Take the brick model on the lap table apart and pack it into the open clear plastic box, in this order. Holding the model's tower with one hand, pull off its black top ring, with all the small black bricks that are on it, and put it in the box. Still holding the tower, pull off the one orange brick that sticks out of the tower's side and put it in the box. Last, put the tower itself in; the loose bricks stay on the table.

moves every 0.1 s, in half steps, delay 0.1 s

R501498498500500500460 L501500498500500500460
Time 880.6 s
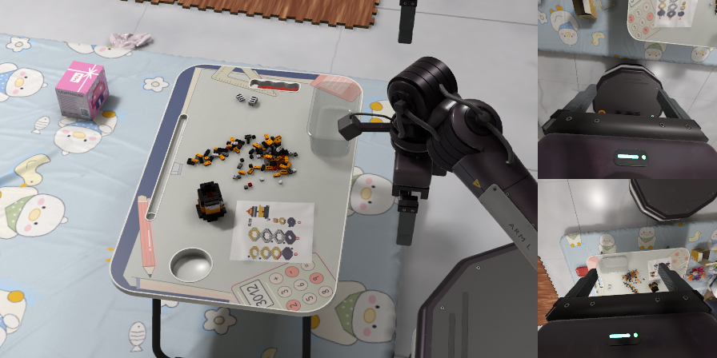C546 R550715540500600500484500401110e603627585 L543735457500600500516500599110e594714391

R485504493500488500460 L492500509505504508460
R463516488500472500460 L474502526512510518460
R442526484500458500500 L459504538519514526500
R428530479500448500461e414488475 L452506548523516534460
R423532476502442501500e414506475 L450504551525518535473
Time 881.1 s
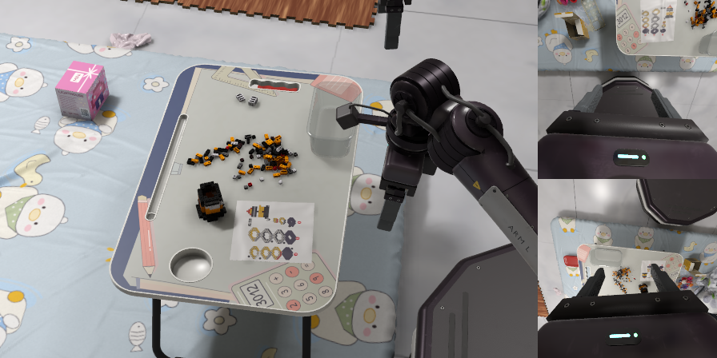C546 R540719537501600500508500400076e593622583 L536736464485598510525494597082e594713390

R422532473499442502500e419514471 L449502553525518535500
R424532475499442502500e423508465 L451500554526518538500
R423534476501442503500e424510458 L451500554526520538500
R420532477501442503500e431522460 L451500554526520538500
R421532478500442500500e432518454 L452500552526518538500
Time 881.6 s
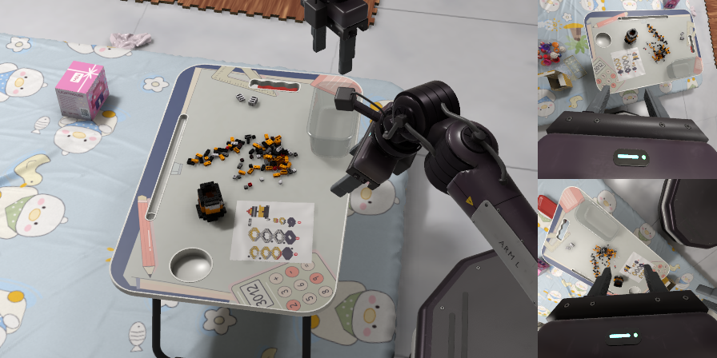C546 R518729530500600500560500420058e570625573 L521737479458583536545485588062e588712382

R424534477500442500500e433510445 L452498552527518536500
R423532476501440503500 L454496553527520536500
R421530478501440503500e443526442 L456496553526520538500
R423532479500442500500e445538438 L455496552526518538500
R423534476500442500500 L455496552527518536500
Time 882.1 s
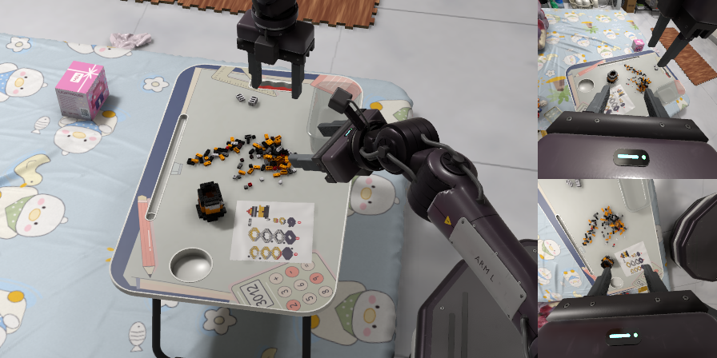C546 R498738525500600500592500460058e553630558 L509737492443557559564485576062e580710378

R421532475501442503500e452542424 L456496553527518536500
R421532478501442503500e457554420 L457496551524518537500
R425534480500442500500e460556400 L459494549524518537500
R431528482499456502500e466556397 L465494544522518533500
R443520485501478503500e481562400 L476496534517514525500
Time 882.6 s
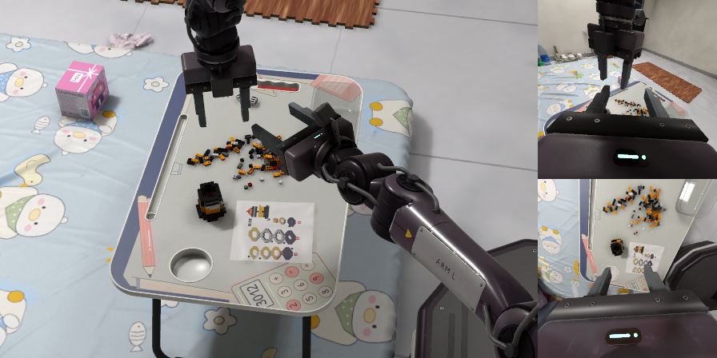C546 R476748518501600500599499515058e540642535 L496736507441520578579494561062e572709385

R465510492501492503500e492550424 L487496520511508516500
L496498507506504506500
hold
R504498500
hold
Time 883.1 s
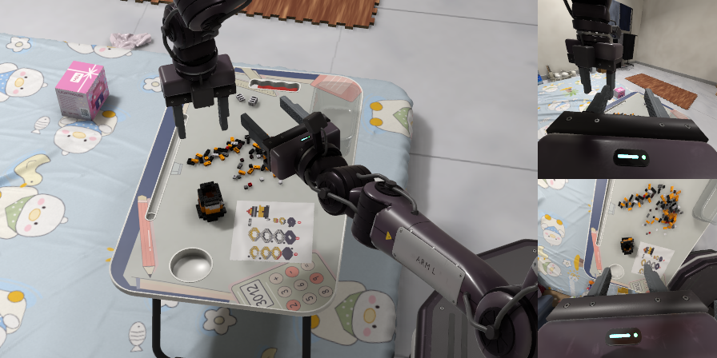C546 R467751516500600499597500526058e538651521 L492736511446505584584500554062e567709391

hold
hold
R507496500
hold
R506496502
hold
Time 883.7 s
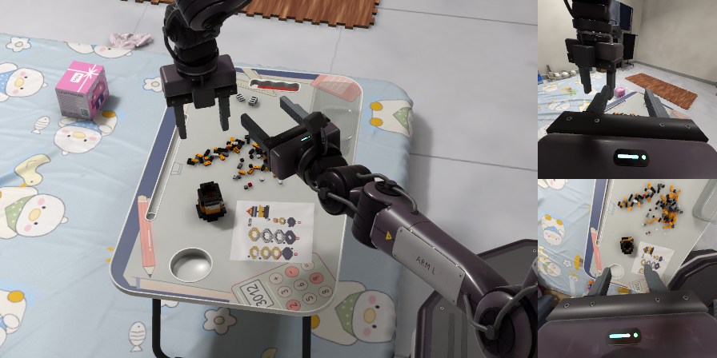C546 R468751515500600499597500526058e538650522 L492736511446505584584500554062e567709391

hold
hold
R503506499e499514490 L502506501e498508503
R503520499e499528490 L502520501e498522503
R506534499e500542493 L501534498e498536503
R504544500e499552490 L501546498e500540504
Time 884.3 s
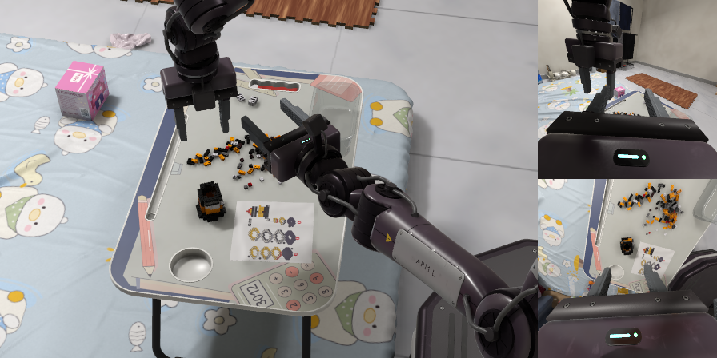C546 R468753516500600499597500526058e538653522 L492738512446505584584500554062e567711391

R503548502e501554487 L501550498e498540506
R503542499e500548488 L500542500e498540503
R503538499e500546493 L500538500e498540503
R504536498e499544494 L503536499e499540502
R506538499e500546493 L503538499e499540502
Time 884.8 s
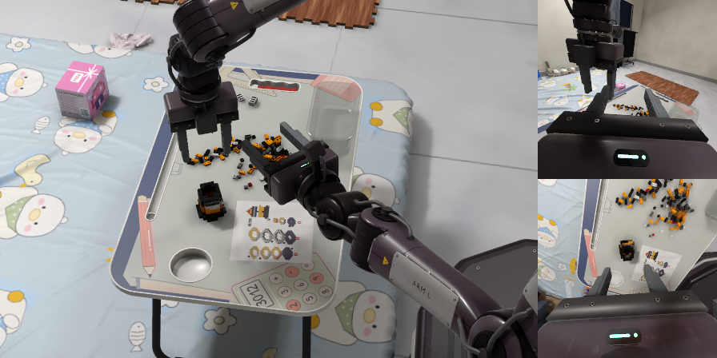C546 R468766516500600500597500526058e538665521 L492751512446505584584500554062e567723391

R504536500e499544494 L501536498e499540502
R504536500e500544493 L500538500e498540503
R503534499e500542496 L500536500e496538502
R503526499e500534500 L502526501e497538498
R503510502e499520502 L503510499e498524496
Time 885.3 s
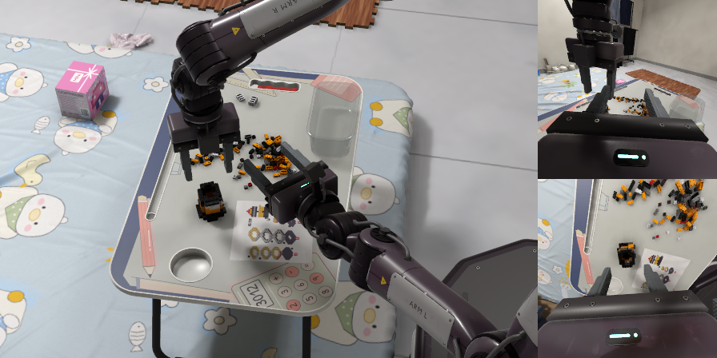C546 R468777515500600499597500526058e538676521 L492762512446505584584500554062e567734391

R504500500
L501498498
hold
hold
R503514499
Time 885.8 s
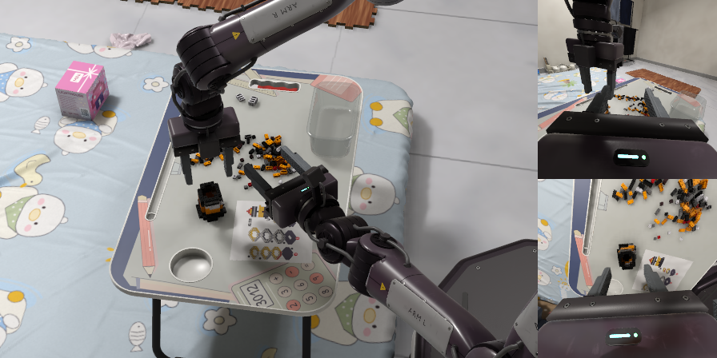C546 R468778516500600499597500526058e538678522 L492764511446505584584500554062e567737391

R503530499
R504534500503502499500
R503526499
R502514497
hold
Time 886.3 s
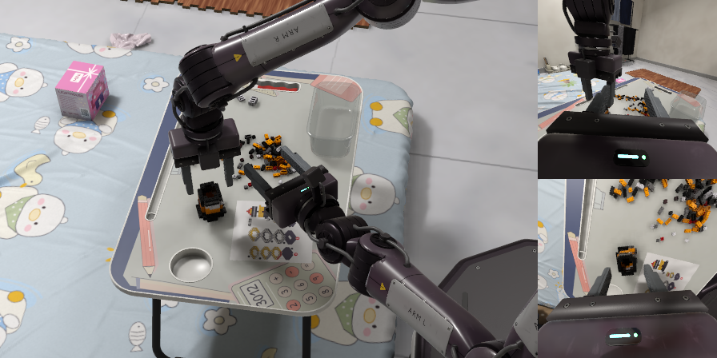C546 R468785516501600501597499525058e539686515 L492764511446505584584500554062e567737391

hold
hold
R503510502499500502500
R503520502499498502500
R504522500
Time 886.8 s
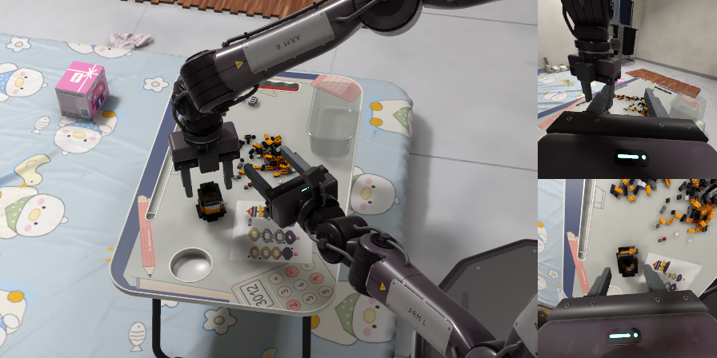C546 R467787516500600500597500525058e539688513 L492764511446505584584500554062e567737391

R504518498
R504510500
hold
hold
R504496498500500500460
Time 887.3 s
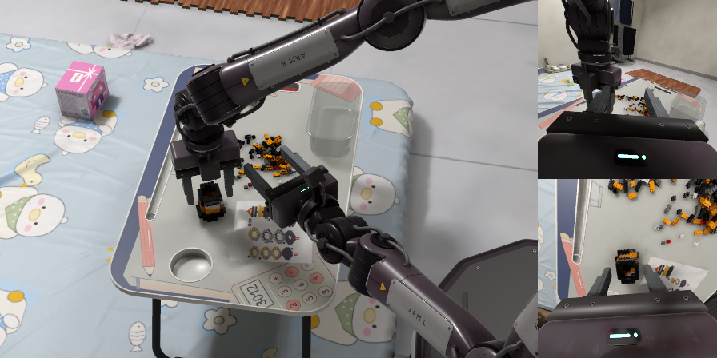C546 R467792516500600500597500526058e540692511 L492764511446505584584500554062e567737391

R504496498500500500460
R504498500499500502460
R504498500499500502460
R504496500500500500461
hold
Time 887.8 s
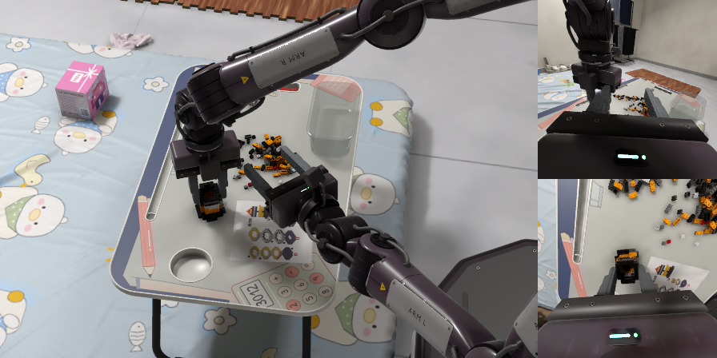C546 R467792516499600500597501526037e540692511 L492764511446505584584500554062e567737391

hold
hold
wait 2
R506470502e491474518
R508444505500496500500e484442547
R516424515500486500500e488426581
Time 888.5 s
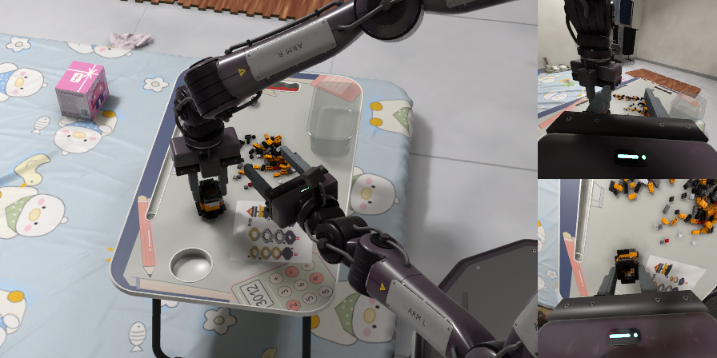C546 R467788516499600500597501526036e540689513 L492764511446505584584500554062e567737391

R525416521500474500500e501426594
R535414534500470500500e516430601 L494506513
R552428548501468498500e530438601 L483516530
R553450551498472499500e533450585 L475522543
R542470542498482499500e528468556 L469520549499500502500
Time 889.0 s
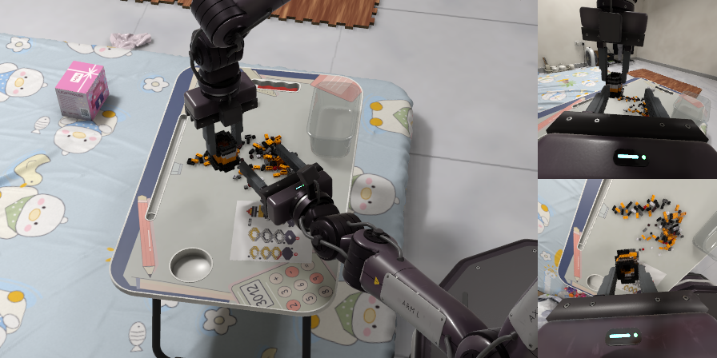C546 R475768524499600501588501547036e542669541 L490766515446505584584500554062e566737395

R529486526499490497500e514488530 L466514552
R513496509 L468506553
R503498499500500500500 L470498550
L473498542
L483498527
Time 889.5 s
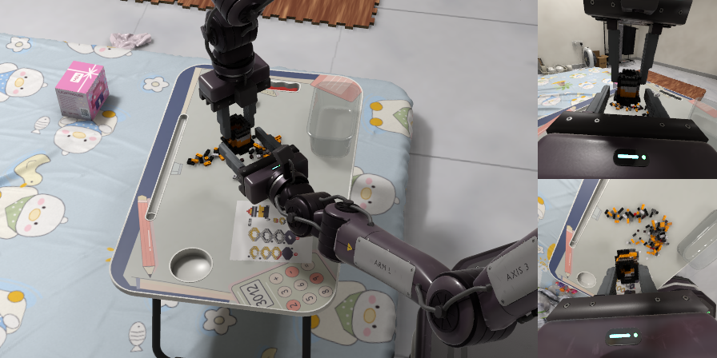C546 R481765530500600499584501555036e546664550 L480769530446505584584500554062e559733414

L493498510
hold
hold
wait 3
R499498497 L502496497
hold
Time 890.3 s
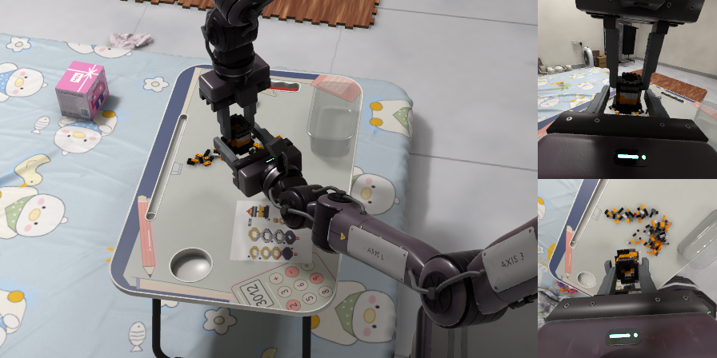C546 R481765530500600499584501555036e546664550 L479769533446505584584500554062e557730419

L502496497
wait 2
L501498498500500500460
L501498498500500500460
L501496498502500501460
hold
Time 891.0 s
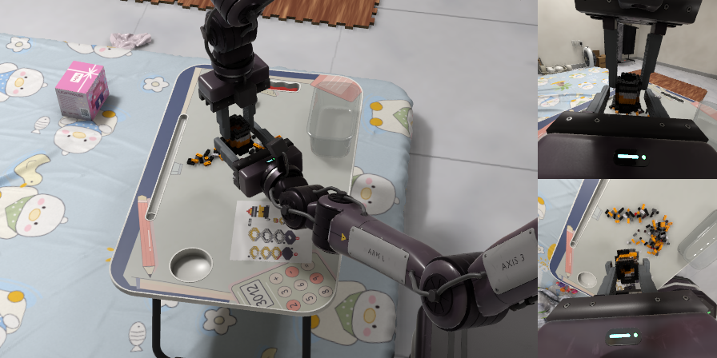C546 R480765530500600499584501555036e546664549 L479769533446506584584500554062e557731419

L501498498500500500460
L501498498500500500460
L501498498500500500490
L501498498500500500490
L501498498500500500490
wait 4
R506486502502500501500
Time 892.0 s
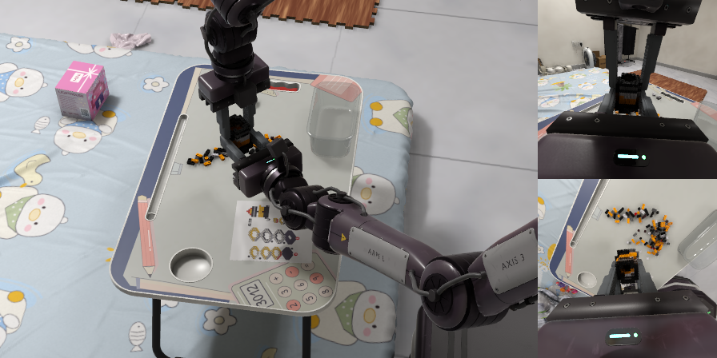C546 R480765530500600499584501555036e546664549 L479769533446505584584501554037e557731419

R513474506502500504500
R516470508501500506500
R521468509
R524468511499498502500
R528468511499498502500
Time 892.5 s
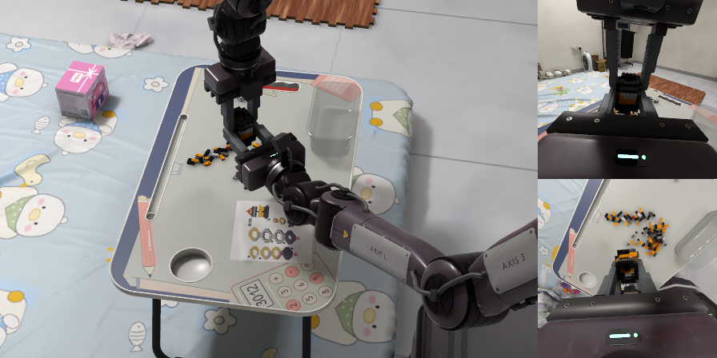C546 R482762532496600501584503554036e549662554 L480766534446502584584502554037e558731419

R532468513500498500500
R535468516
R521476509501498498500
R506492502
hold
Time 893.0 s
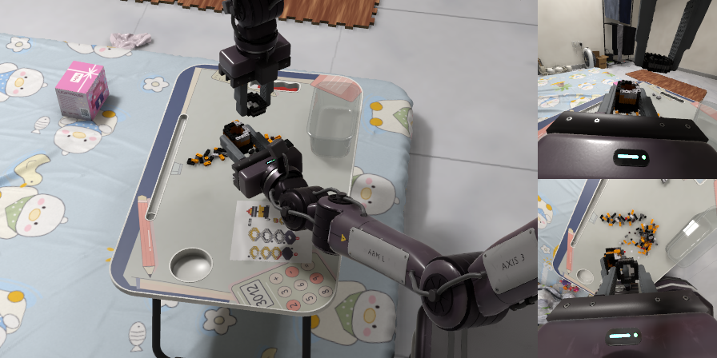C546 R488756535494600500584505555037e555658561 L479769532446505584584500554037e557731419

hold
R521506511500498500500 L501496498
R543512525500492500500
R560518536501474498500
R570522543502454497500
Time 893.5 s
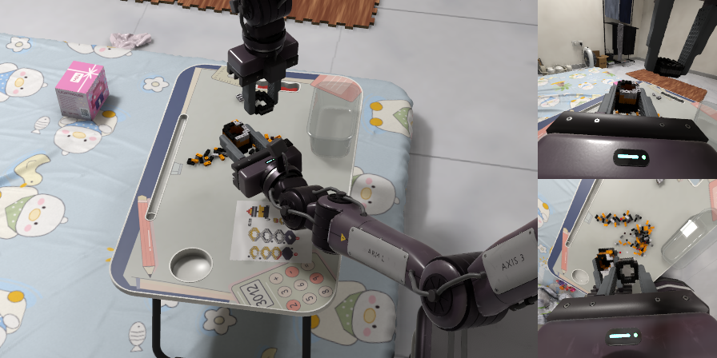C546 R492758538494600500582505557037e559659565 L479769532446505584584500554037e557731419

R574526543500448496500e547494535
R574530543500448496500e550508537
R571538541500446496500e549522534 Le498496506
R567546541502446497500e545530529
R558556535502448497500e535534523
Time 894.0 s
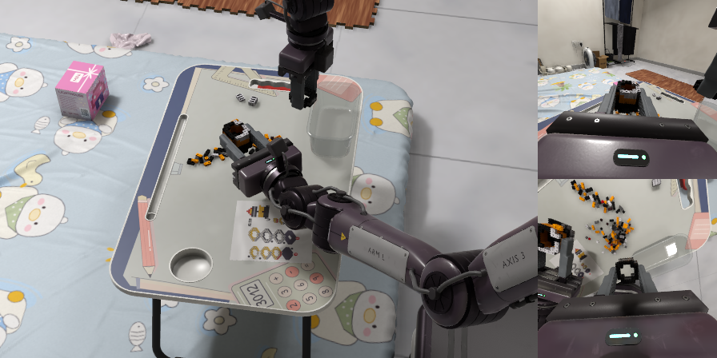C546 R512766550498600499547502588037e573660576 L479769533446505584584501554037e557730419

R548558529501452498500e525532513 Le498498503
R536554521501470498500e513530506
R521540511e508528503
R509520504e500516500
R504504500
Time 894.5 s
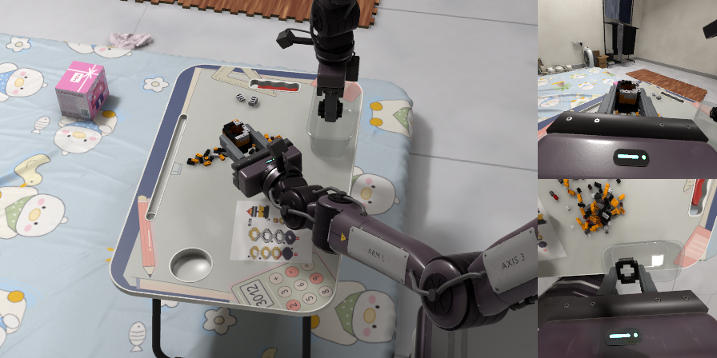C546 R523781558500600500515500599037e580668580 L479769533446505584584500554037e557731419

hold
hold
R499522497
R498546496
R499560497
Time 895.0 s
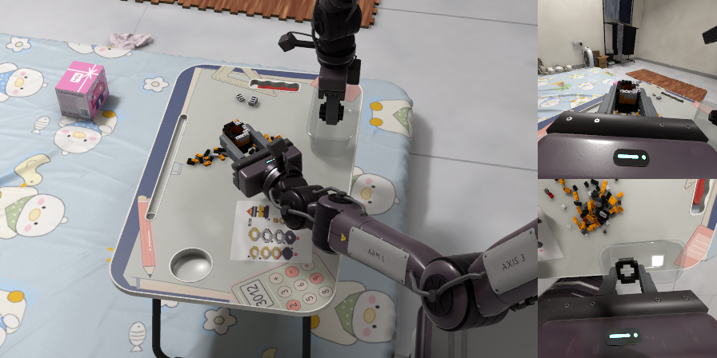C546 R523784558500600500515500599037e579670580 L479769532446505584584501554037e557731419

R501560498500502500500e484540487
R503550499
R500534500502500501510
R500514500502500501507
R501502498
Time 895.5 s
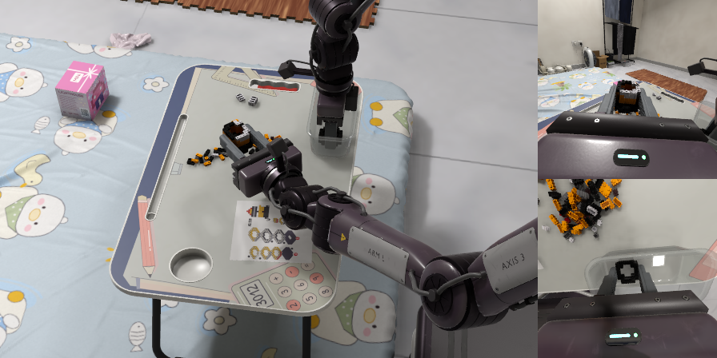C546 R523799558500600500516500599037e575678576 L479769533446505584584500554037e557731419

hold
hold
hold
hold
hold
R501468498
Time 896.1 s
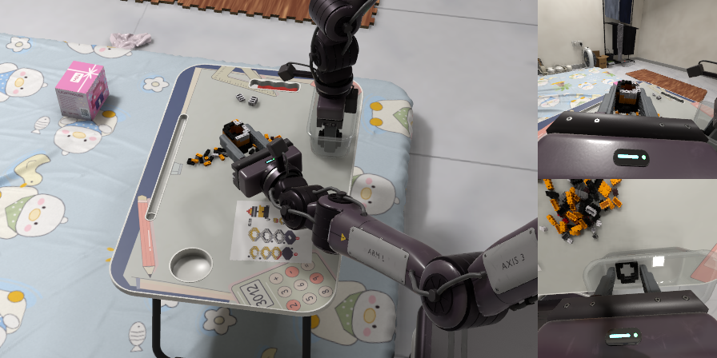C546 R523799558500600500516500599044e575678576 L479769533446505584584500554037e557731419

R501436498
R498408499499508502500
R497392498500518500486
R481386493500532500500
R462392485500542500500
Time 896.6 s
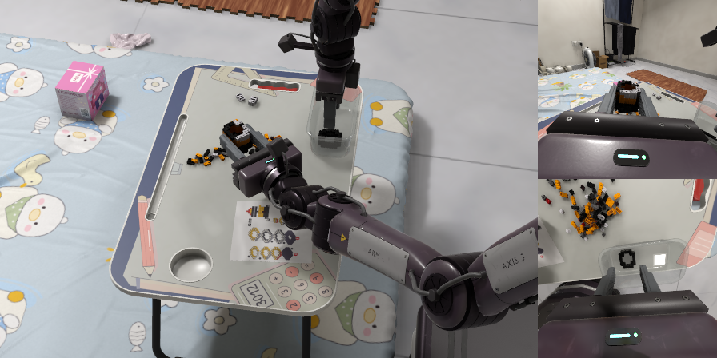C546 R523781558499600500523500597044e581671581 L479769533446505584584501554037e557731419

R433416475499546497500e449474476
R407446466499548497500
R393474462501548498500
R392494461500548500500
R390500460502546501500
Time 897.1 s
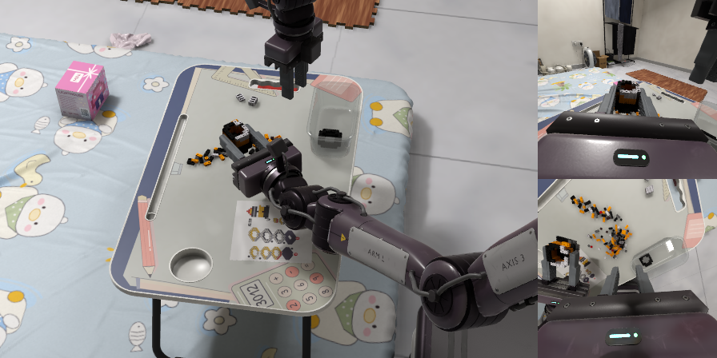C546 R505762552500600499558500581030e568666573 L479769532446505584584500554037e557731419

R397502464502542501500
R419502471502528501500
R444500480501512503500
R472498492501504503500
R494498498
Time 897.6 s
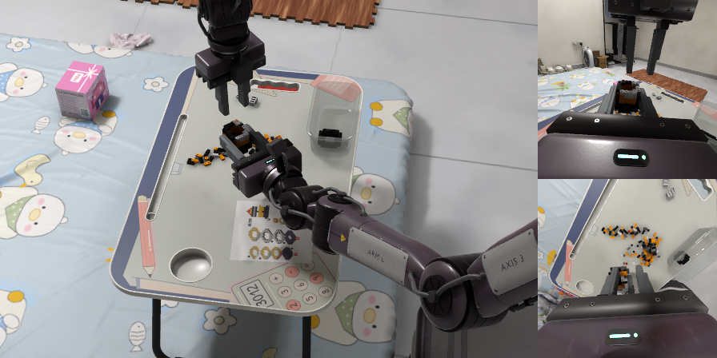C546 R478762542500600500583500555030e547670552 L479769532446505584584500554037e557731418

hold
hold
R503510495498500503500
R507522490494500506500
R509524489
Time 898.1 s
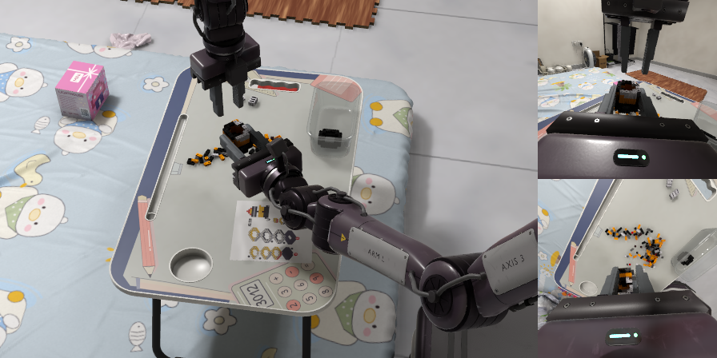C546 R477763541499600499584502555030e547671551 L479769532446505584584500554037e557731419

R508518491
R505510492
hold
hold
R503496499499500502470
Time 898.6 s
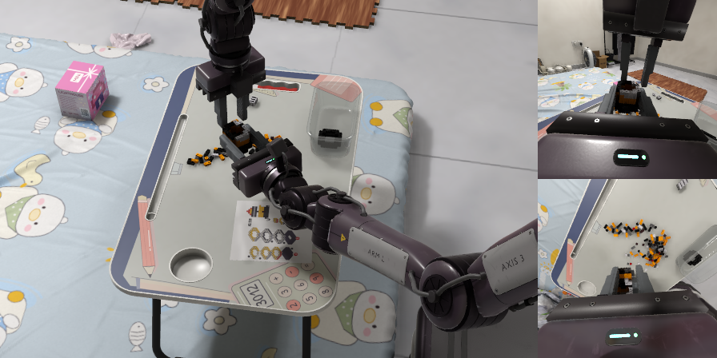C546 R478768539497600497584504555030e549673553 L479769533446505584584500554037e557731419

hold
hold
hold
hold
hold
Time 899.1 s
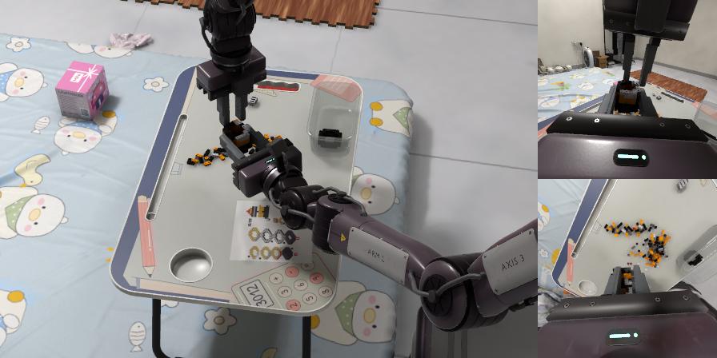C546 R478768539497600497584505555014e549673554 L479769533446505584584500554037e557731419

hold
hold
R501492498
R503484499
R503474499
R503470499
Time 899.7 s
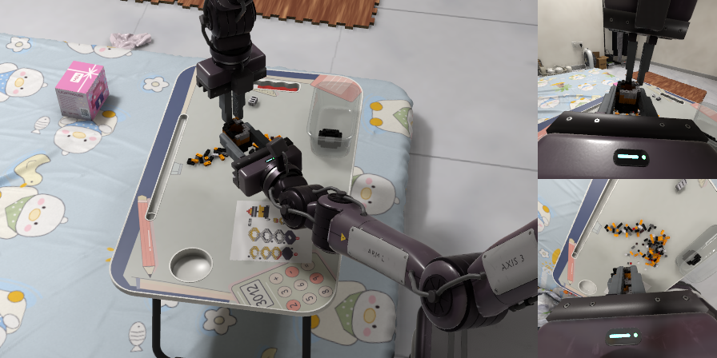C546 R478766540497600497584505555011e549673554 L479768533446504584584500554037e557731419

R501476498
R501482498500500500500
hold
hold
R524506511500502500500
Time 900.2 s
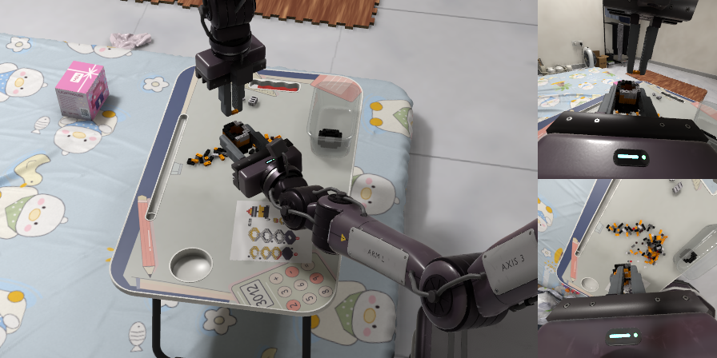C546 R478762540497600497584505555011e550670555 L479769532446505584584501554037e557731419

R549510524500506500500e532498542
R570512538501522498500
R585514545501538498500
R594518549500546496500
R594518549500550496500
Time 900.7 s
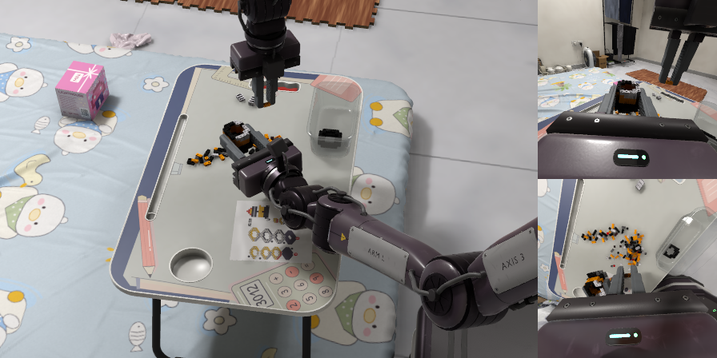C546 R495766549497600498593504536011e561671568 L479769533446505584584501554037e557730419

R594524549502550497500
R592530550501548498500
R583542544499546497500
R570548538500540496500
R550546525501522498500
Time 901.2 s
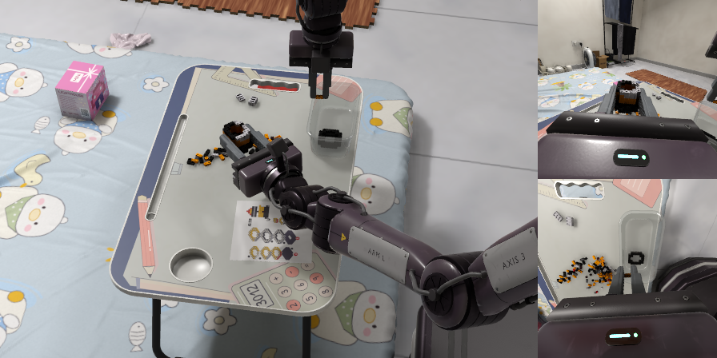C546 R519775563500600499600500490011e583674581 L479769533446505584584501554037e557730419

R531538515
R515520507
R504504500500500500500
hold
hold
R500520500
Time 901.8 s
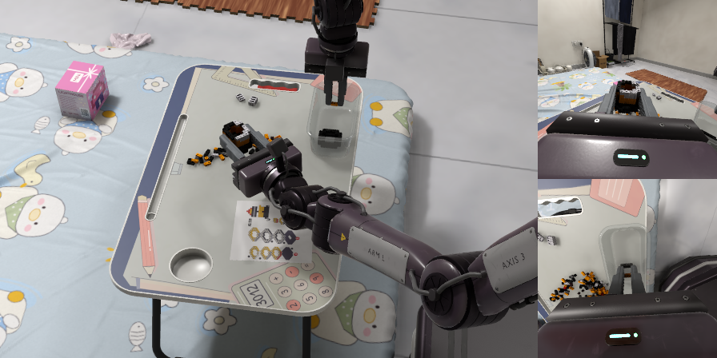C546 R525782566500600500599500484011e588676582 L479769532446505584584500554037e557730419

R500546500e478514490
R501560498
R498560499
R501550498
R501532498502500501510
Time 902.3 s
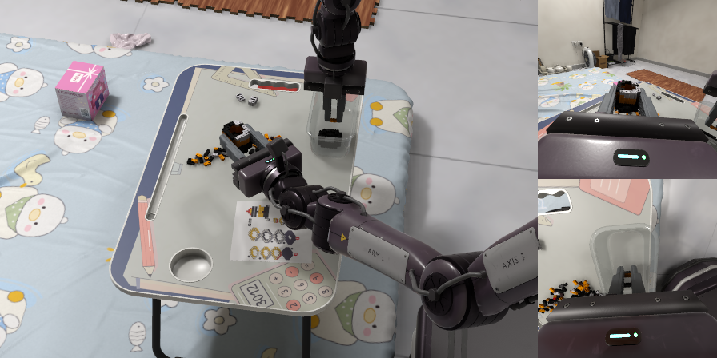C546 R525794566500600500599500484011e583681580 L479769533446505584584500554037e557731419

R500514500
hold
hold
hold
hold
hold
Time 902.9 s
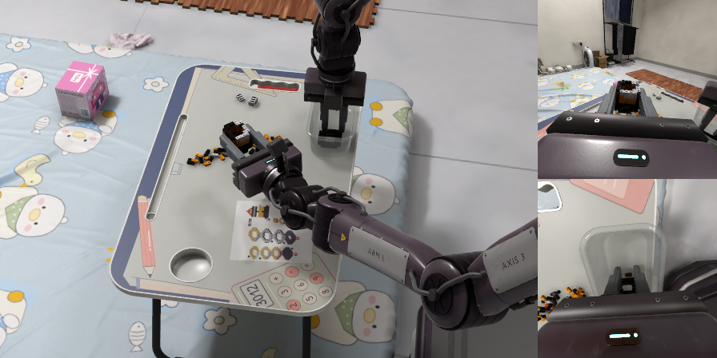C546 R525799566500600500599500484021e582683579 L479769532446505584584500554037e557731419

R501470498
R501440498500502500500
R501414498500506500500
R499398497500512500538
R489390491500524500500e511460509
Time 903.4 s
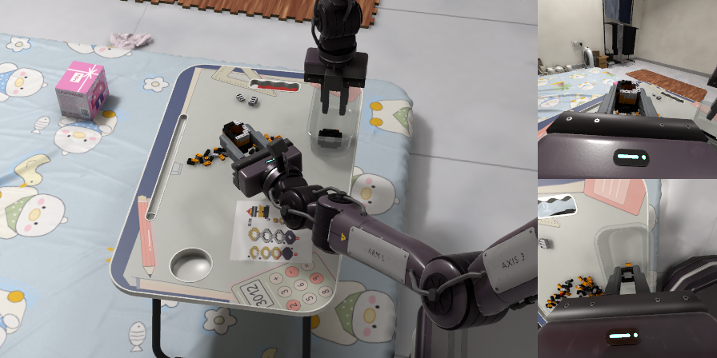C546 R525785566499600500598501481021e586678581 L479769533446505584584500554037e557731419

R477392480501536498500e494470501
R456408465501540498500e466480490
R437432447498540499500e434486477
R421458435498540499500e408478462
R414482430500540500500e399468447 Le498498506
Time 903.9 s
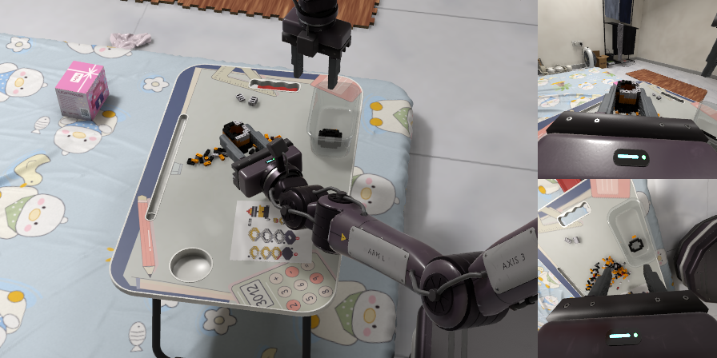C546 R513761557500600500586500449059e582671581 L479769532446505584584500554037e557731419

R410494430500542500500e397470434 Le498500503
R411500431500542500500e404484424
R415500433502538501500e414500423
R421502437502534501500e426512419
R437502447500522500500
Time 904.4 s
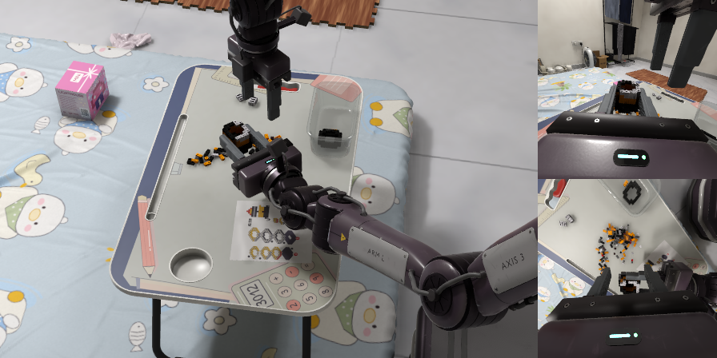C546 R488760538500600500561500421059e556665563 L479769532446505584584500554037e557730419

R457500463500510500500
R481498481
R496498495
hold
R501498498
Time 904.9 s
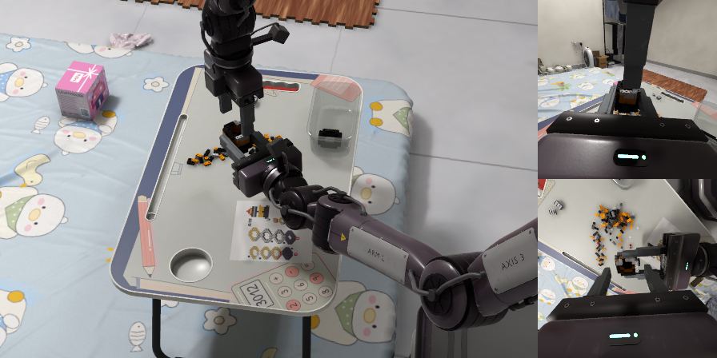C546 R480761531501600500554500416059e547667551 L479769533446505584584501554037e557730419

R501500498499500502500
R499514497497500505500
R498528499497500508500
R498532499498500506500
R499526497
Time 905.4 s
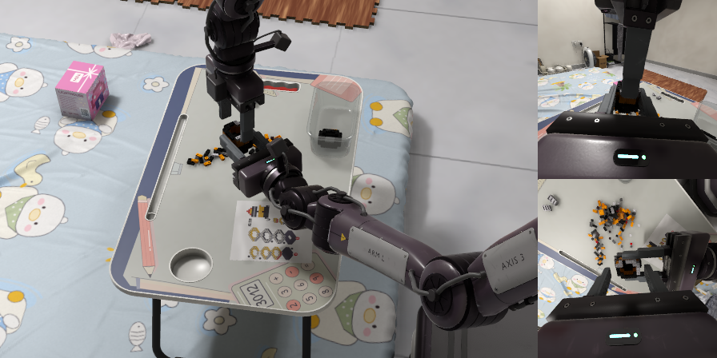C546 R480764531497600499554500416059e548669553 L479769532446505584584500554037e557730419

R499514497
R502504497
hold
R503498499500500500460
R501496498500500500460
R501498498500500500460
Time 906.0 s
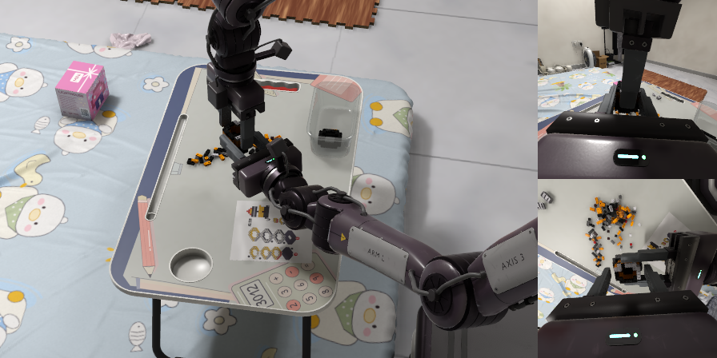C546 R480768531496600498554500416059e548671552 L479769533446505584584501554037e557730419

hold
R501498498500500500460
R500496500500500500460
R500496500500500500490
R500498500500500500490
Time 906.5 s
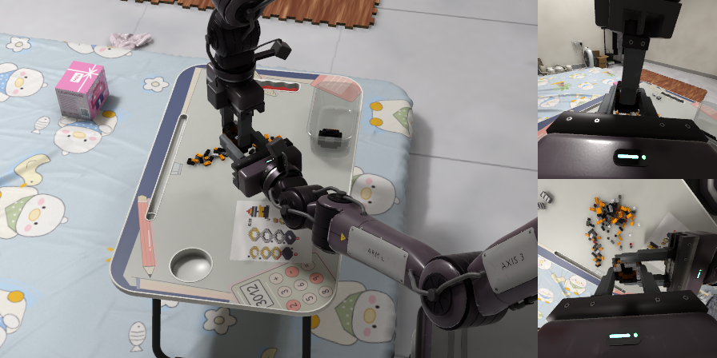C546 R480768531497600498555500416043e548671552 L479769533446505584584500554037e557730419

R501498498500500500490
hold
hold
hold
hold
L503498499500500500525
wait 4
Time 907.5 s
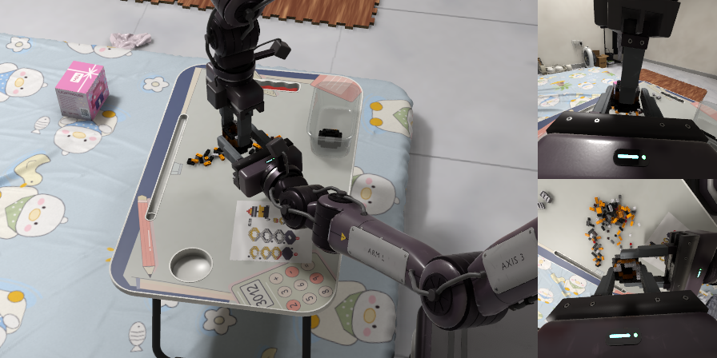C546 R480768531497600498555500416043e548671552 L479769533446506584584500554048e557730419

R503498499
R497498512 L506496487
R486498534 L518498469
R498500551 L529500455
R530502564 L534498448
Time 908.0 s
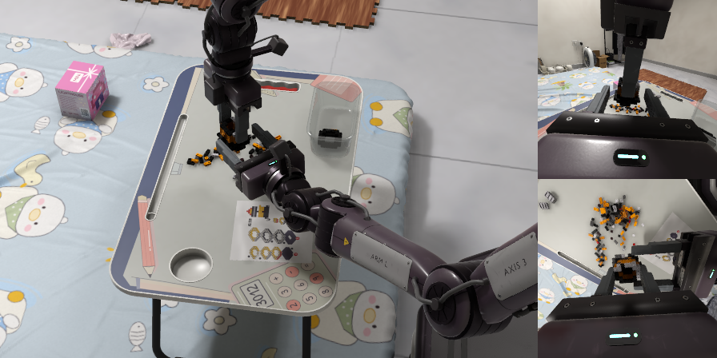C546 R478768534497600497555499416043e547672551 L481769530446506584584500555062e559732414

R563502569502512501500 L531496451
R583502563500532500500e567494577 L527498458
R592504557499544497500 L518498471
R593506555500546496500 L509498487
R593508555500546496500
